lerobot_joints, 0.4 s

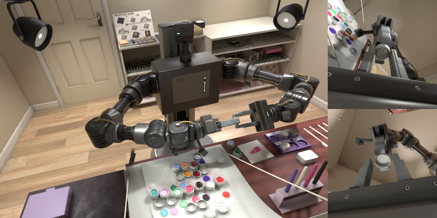R joints 88 40 -83 107 -6 21 46, 534 2 151, 3 100 0, -71 3 -70, 42. L joints 85 41 -77 104 -10 29 133, 535 23 151, -4 -100 1, -71 3 71, 30. Torso joints 397. Base. Camera 1029 -355 623, -81 17 -57, 26 96 -8
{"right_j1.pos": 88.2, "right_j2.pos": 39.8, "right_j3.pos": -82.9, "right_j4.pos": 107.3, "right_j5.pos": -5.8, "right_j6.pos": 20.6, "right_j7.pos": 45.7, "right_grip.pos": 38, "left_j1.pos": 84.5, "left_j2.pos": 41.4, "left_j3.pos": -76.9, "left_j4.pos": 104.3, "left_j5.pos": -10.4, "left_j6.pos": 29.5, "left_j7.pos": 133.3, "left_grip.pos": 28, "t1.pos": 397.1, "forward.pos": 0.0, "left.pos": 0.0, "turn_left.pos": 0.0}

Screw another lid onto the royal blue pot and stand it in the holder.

{"right_j1.pos": 87.9, "right_j2.pos": 41.9, "right_j3.pos": -82.6, "right_j4.pos": 107.9, "right_j5.pos": -5.9, "right_j6.pos": 22.2, "right_j7.pos": 45.7, "right_grip.pos": 38, "left_j1.pos": 84.6, "left_j2.pos": 41.3, "left_j3.pos": -77.0, "left_j4.pos": 104.3, "left_j5.pos": -10.4, "left_j6.pos": 29.4, "left_j7.pos": 133.4, "left_grip.pos": 1, "t1.pos": 397.1, "forward.pos": 0.0, "left.pos": 0.0, "turn_left.pos": 0.0}
